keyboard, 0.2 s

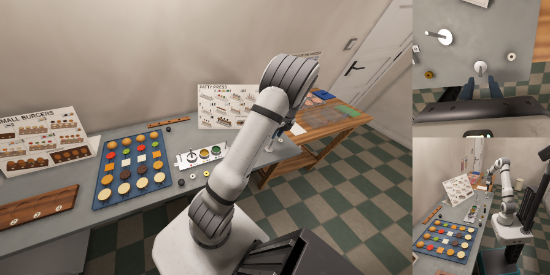R 394 561 537, 0 100 0, 94 0 34, 32. Base. Head -43 47. Camera 690, 0 73 68, 100 0 0

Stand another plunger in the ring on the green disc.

> a2 f8 s1
